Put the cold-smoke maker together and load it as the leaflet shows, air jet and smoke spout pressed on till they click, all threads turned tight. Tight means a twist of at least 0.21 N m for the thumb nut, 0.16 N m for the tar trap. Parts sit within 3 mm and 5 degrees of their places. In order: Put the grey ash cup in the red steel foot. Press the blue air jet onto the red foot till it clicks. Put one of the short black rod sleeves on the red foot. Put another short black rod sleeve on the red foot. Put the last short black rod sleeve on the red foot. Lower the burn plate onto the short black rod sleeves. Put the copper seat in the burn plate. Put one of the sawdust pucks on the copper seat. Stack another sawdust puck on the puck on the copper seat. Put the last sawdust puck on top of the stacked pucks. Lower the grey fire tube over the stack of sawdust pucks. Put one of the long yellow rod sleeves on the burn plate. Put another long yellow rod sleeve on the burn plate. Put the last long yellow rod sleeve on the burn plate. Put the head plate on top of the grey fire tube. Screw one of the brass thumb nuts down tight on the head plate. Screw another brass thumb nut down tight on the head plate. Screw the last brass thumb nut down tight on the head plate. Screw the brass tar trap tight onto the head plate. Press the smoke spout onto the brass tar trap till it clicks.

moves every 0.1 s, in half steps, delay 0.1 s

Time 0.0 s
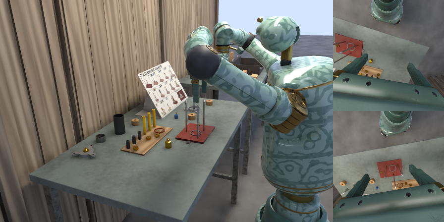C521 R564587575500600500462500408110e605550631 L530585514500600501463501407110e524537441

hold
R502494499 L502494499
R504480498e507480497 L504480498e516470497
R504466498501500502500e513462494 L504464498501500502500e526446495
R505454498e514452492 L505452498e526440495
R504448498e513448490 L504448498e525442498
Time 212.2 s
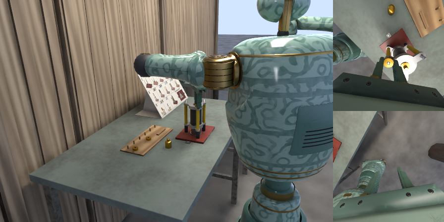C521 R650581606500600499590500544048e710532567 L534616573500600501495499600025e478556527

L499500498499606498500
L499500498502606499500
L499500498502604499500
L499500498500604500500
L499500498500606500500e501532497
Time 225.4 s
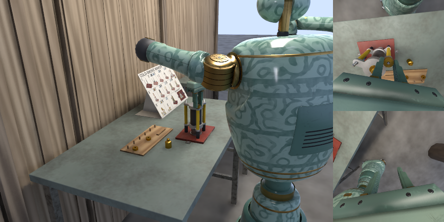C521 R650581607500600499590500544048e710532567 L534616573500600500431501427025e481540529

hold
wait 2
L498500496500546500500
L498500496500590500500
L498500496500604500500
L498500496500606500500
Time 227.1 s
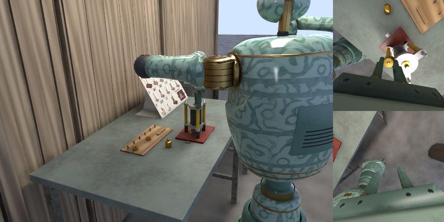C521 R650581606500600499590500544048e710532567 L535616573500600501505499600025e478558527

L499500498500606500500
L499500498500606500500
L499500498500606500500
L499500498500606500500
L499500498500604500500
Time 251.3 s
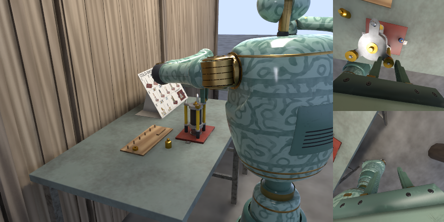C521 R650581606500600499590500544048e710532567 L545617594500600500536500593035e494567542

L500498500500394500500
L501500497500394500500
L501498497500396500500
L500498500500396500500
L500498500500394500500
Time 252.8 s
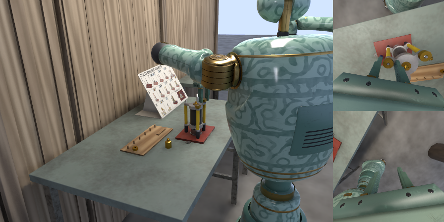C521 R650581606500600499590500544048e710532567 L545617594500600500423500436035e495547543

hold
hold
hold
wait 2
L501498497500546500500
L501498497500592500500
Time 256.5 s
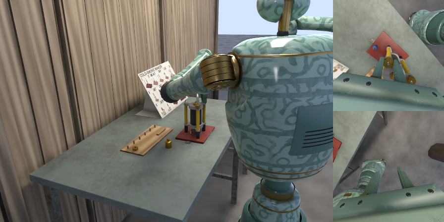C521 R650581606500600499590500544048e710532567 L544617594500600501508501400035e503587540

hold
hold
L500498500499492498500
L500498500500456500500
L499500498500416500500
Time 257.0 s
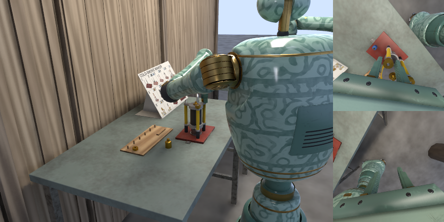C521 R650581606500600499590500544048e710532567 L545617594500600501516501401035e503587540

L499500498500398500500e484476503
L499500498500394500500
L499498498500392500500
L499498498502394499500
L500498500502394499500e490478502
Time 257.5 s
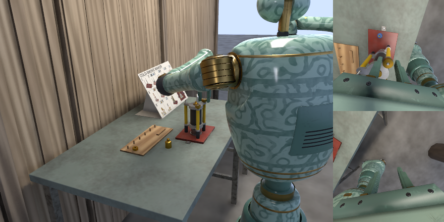C521 R650581606500600499590500544048e710532567 L545617594500600501595500468035e497578541

L500498500500394500500
L499500498500394500500
L499498498500394500500
L500498500500394500500
L500498500500394500500
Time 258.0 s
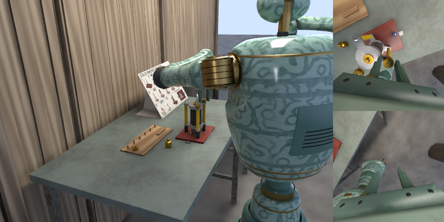C521 R650581606500600499590500544048e710532567 L545617594500600500583500556035e495572542

L499500498502394499500e494480501
L501500497502394499500
L499498498500392500500
L500498500500396500500
L502498499500396500500
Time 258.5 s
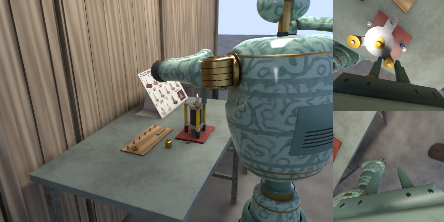C521 R650581606500600499590500544048e710532567 L545617594500600501485499599035e494563542

L501498497500394500500
L499498498500394500500
L499498498500394500500
L500500500500394500500
L500500500500394500500
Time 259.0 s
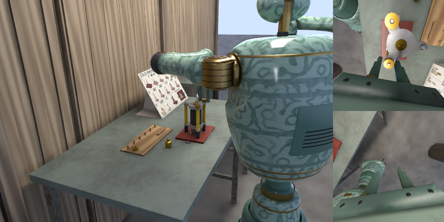C521 R650581606500600499590500544048e710532567 L545617594500600500413500548035e493556543

L499498498500394500500e500480500
L499498498502394499500
L499500498502394499500
L500498500500400500500
L500498500500438500500
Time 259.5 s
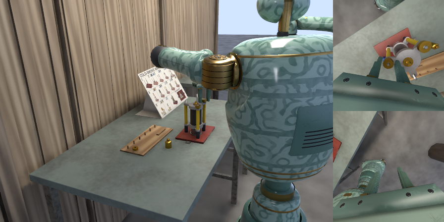C521 R650581606500600499590500544048e710532567 L545617594500600501413501452035e494550543

hold
L499498498500498500500
L499498498500500500465
hold
L499500498
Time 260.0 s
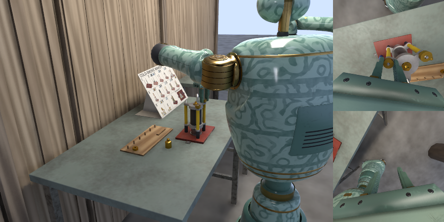C521 R650581606500600499590500544048e710532567 L545617594500600501423501436026e495547543

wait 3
L499500498500546500500
L499500498500592500500
L500500500500606500500
L502500499500606500500
L502500499500606500500
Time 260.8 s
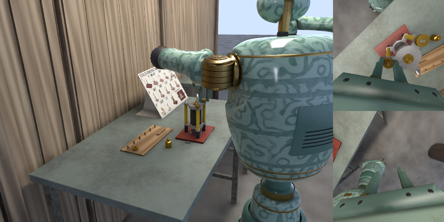C521 R650581606500600499590500544048e710532567 L545617594500600501400500496026e493553543

L502500499500606500500
L502500499498608501500
L502500499498606501500
L502500499499606498500
L504500498499608498500
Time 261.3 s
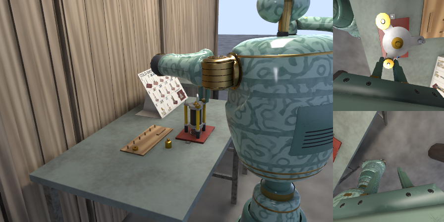C521 R650581606500600499590500544048e710532567 L544617594500600500444500583026e493560542

L504500498500606500500
L504500498500606500500
L501500497500608500500
L502500499500608500500e507534497
L502500499500608500500
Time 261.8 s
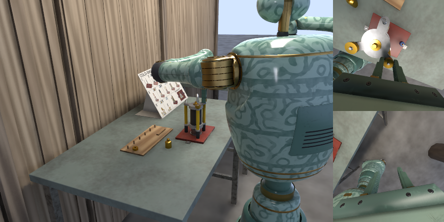C521 R650581606500600499590500544048e710532567 L545617594500600501542500591025e494568542

L502500499500606500500
L502500499500606500500
L502500499500606500500
L502500499498608501500
L502500499498608501500e514532498
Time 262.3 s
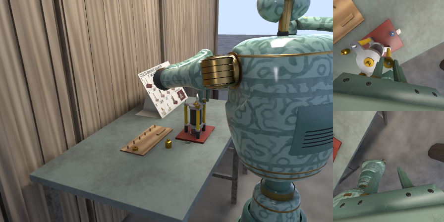C521 R650581606500600499590500544048e710532567 L544617594500600501597500522025e496574541

L502500499500608500500
L502500499500608500500
L502500499500610500500
L502500499500610500500e516532497
L502500499500610500500
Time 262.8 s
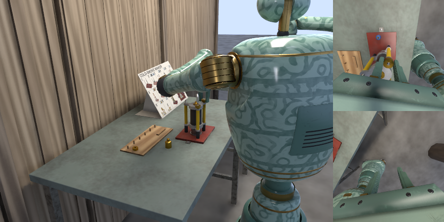C521 R650581606500600499590500544048e710532567 L544617594500600501562501422028e500583540

L502500499500602500500
L501500497500562500500
L499500498500522500500
hold
hold
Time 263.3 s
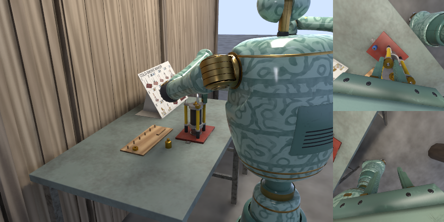C521 R650581606500600499590500544048e710532567 L545617594500600501509501400026e502587540

L499500498500502500510
L499500498498502501509
L500498500
hold
hold
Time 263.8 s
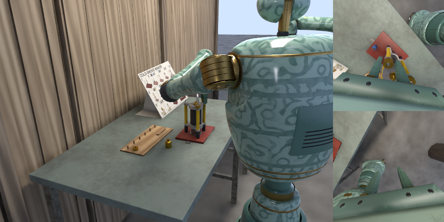C521 R650581606500600499590500544048e710532567 L545617594500600500509500400035e502586540

hold
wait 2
L501482497
L498466496500498500500
L489462494500486500500
L480464489500470500500
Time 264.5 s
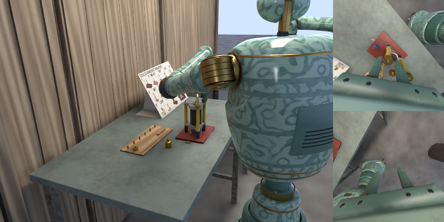C521 R650581606500600499590500544048e710532567 L544612593500600500513500401035e500581541

L469466483500454500500e462466488
L458472479502440499500
L454482479500434500500
L451490478499432498500
L453502477499430498500
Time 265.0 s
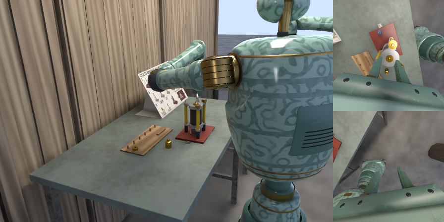C521 R650581606500600499590500544048e710532567 L533606588500600501564500423035e487572535

L454510479500430500500
L454518479500432500500
L453526477500434500506
L453530477498432501500
L454528479500432500500
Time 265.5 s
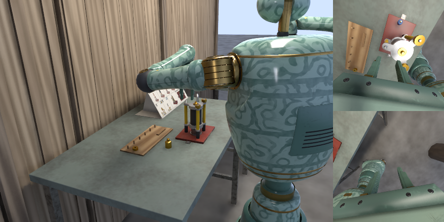C521 R650581606500600499590500544048e710532567 L519611582500600500598500479041e478570524

L454528479500432500500e478510460
L453530477500432500500
L455530476500434500500
L454530479500432500500
L454530479500432500500
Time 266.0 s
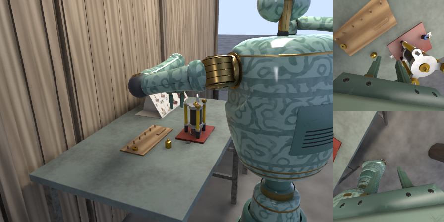C521 R650581606500600499590500544048e710532567 L508619577501600501593499537041e473572515

L454528479500432500500
L453528477500432500500
L453528477500432500500
L453530477498432501500
L453530477499432503500
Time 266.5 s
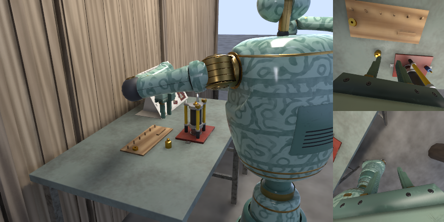C521 R650581606500600499590500544048e710532567 L494627571501600501550499587041e468572504

L454530479501432502500
L454530479500432500500
L453528477500432500500
L453528477500432500500
L454528479500434500500
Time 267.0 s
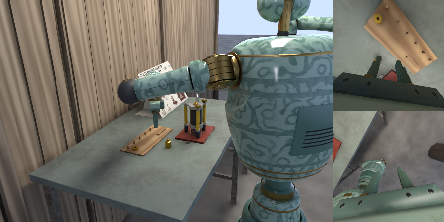C521 R650581606500600499590500544048e710532567 L481636565500600500486500599041e466572495

L454530479500432500500
L454528479501432502500
L453528477501432502500
L453528477500432500500
L458528479500438500500
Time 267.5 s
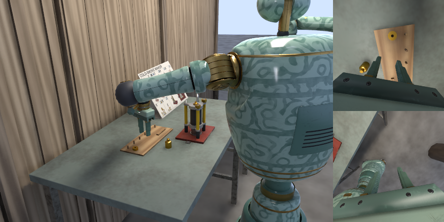C521 R650581606500600499590500544048e710532567 L467645559500600501424500565041e464572488

L469520485500454500500
L478512490500470500500
L489506494501484502500
hold
hold
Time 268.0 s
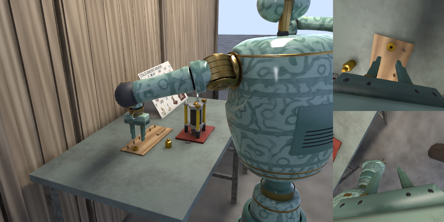C521 R650581606500600499590500544048e710532567 L461649556500600501409499542041e464572487

hold
L496504491
L490512478
L486524469
L485534465
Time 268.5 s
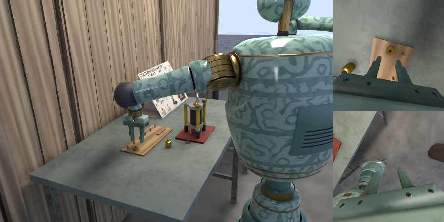C521 R650581606500600499590500544048e710532567 L460652552500600501410499543041e464572484

L489532474
L495526489
L500514496
hold
hold
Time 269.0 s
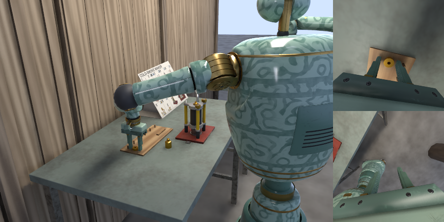C521 R650581606500600499590500544048e710532567 L458658549500600501410499543041e464573482

hold
L500500500500500500460
hold
hold
L500498500
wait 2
L500484500
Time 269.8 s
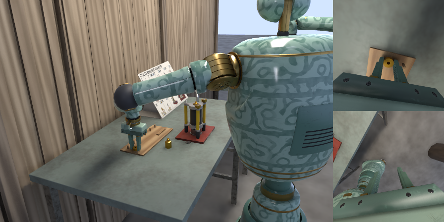C521 R650581606500600499590500544048e710532567 L458658549500600501410499543027e464573482

L503468503
L516454511
L530446519
L547444532499500498500
L561444543
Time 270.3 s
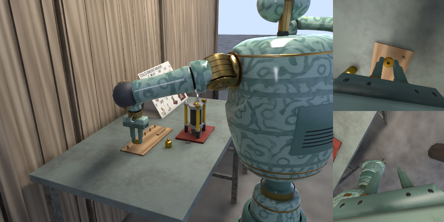C521 R650581606500600499590500544048e710532567 L461648551499600501410499543027e464570482

L565444548
L567446547
L567448547
L569446548e508490558
L569448548
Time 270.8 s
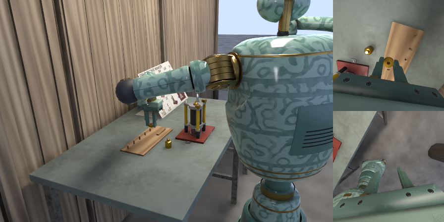C521 R650581606500600499590500544048e710532567 L479633564500600501409500543027e465570493

L568448549
L569450548
L570452550
L570454550
L570454550
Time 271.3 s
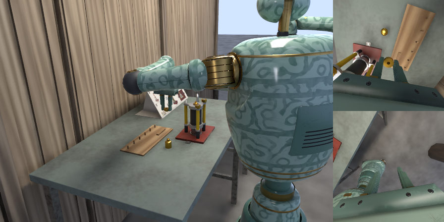C521 R650581606500600499590500544048e710532567 L500618579501600501410500543027e471565515

L570454550
L573456551
L567464547
L556478538
L537498525
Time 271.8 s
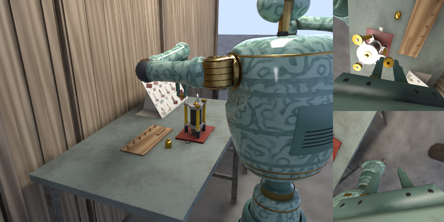C521 R650581606500600499590500544048e710532567 L519607593501600500410500543027e482559532

L516514512
L503514503
hold
hold
L499502492
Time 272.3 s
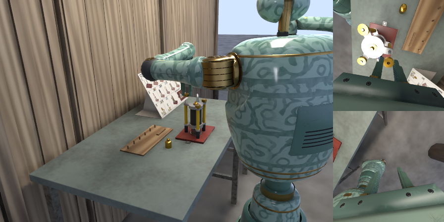C521 R650581606500600499590500544048e710532567 L523609596501600501410500543027e484561534

L494504485
L490504483
L491504484
L498508490
L500512496
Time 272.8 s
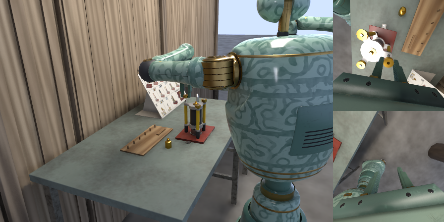C521 R650581606500600499590500544048e710532567 L521610593501600501410500543027e482561531

L499512498
L500510500501500502500
L500508500
L499508498
L499506498
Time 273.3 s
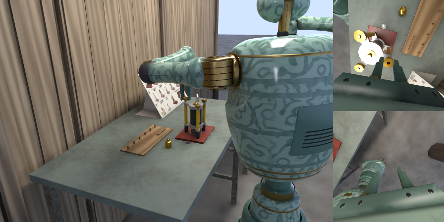C521 R650581606500600499590500544048e710532567 L521613592500600501410500543027e482563531

hold
hold
L502498499
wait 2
L499504498
L499508498
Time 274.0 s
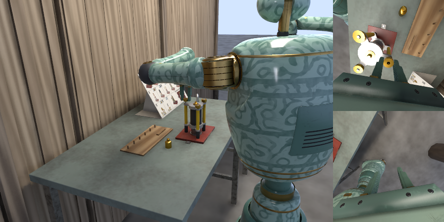C521 R650581606500600499590500544048e710532567 L521614592500600501410500543027e482564531

L500510500
L500510500500508500500
L502506499500546500500
L502506499500586500500
L502506499500604500500e505532498
